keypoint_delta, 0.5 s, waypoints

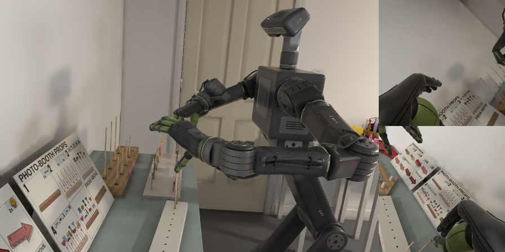R 0 320 1104, -14 97 -21, -83 -23 -51, 5, tips 15 33 125, 16 56 126, 4 50 122, -10 40 66, -22 38 59. L -31 264 810, -57 62 54, 45 79 -42, 96, tips 15 12 123, 21 -106 124, 4 -106 125, -13 -107 122, -28 -104 102. Base. Camera 1371, 2 24 97, 100 -8 0

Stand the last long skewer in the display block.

R508548499500501500500501500t500500500i500500500m500500500r500500500l500500500 L500500500500500500500500501 B500500500
